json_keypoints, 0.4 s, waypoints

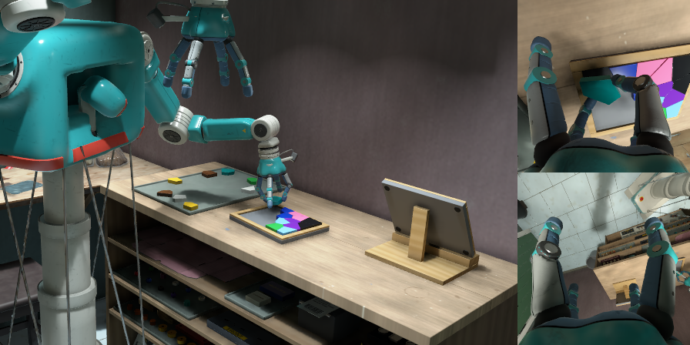R 522 -294 504, 0 0 -100, 0 100 0, 126, tips 0 -73 123, 72 0 123, 0 72 123, -72 0 123. L 389 485 53, 20 1 -98, 96 17 20, 34, tips 0 23 123, 84 0 118, 0 -24 123, -89 0 115. Base. Camera 985 -1274 676, -33 90 -28, 93 36 5
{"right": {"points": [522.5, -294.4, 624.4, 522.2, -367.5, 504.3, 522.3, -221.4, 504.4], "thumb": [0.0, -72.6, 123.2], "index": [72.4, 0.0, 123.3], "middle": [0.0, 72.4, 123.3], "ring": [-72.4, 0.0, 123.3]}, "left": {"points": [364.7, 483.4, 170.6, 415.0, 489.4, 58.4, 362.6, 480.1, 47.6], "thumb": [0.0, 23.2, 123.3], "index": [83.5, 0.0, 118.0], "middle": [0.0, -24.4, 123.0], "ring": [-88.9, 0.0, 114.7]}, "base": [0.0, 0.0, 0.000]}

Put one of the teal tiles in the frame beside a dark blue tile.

{"right": {"points": [522.7, -294.5, 624.1, 522.5, -367.5, 504.1, 522.6, -221.4, 504.2]}, "left": {"points": [364.8, 481.5, 168.7, 408.3, 487.0, 55.3, 370.2, 480.2, 47.2], "thumb": [0.0, 17.3, 121.3], "index": [83.4, 0.0, 118.1], "middle": [0.0, -16.7, 120.2], "ring": [-89.2, 0.0, 114.9]}, "base": [0.0, 0.1, 0.000]}
